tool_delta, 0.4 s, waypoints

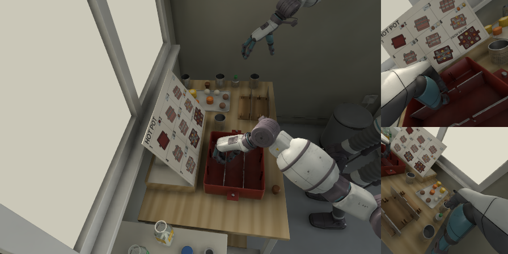R 300 715 1130, 0 100 0, -100 0 -10, 119, tips 21 -14 152, 30 130 154, 6 130 155. L 77 861 582, -8 100 1, 98 8 -18, 1, tips 21 -47 153, 29 -68 155, 6 -68 154. Base. Camera 928, -6 74 67, 100 9 0

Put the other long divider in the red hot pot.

R500500500t500500500i500500500m500500500 L500500500500500500507t500504500i500496500m500496500 B500500500
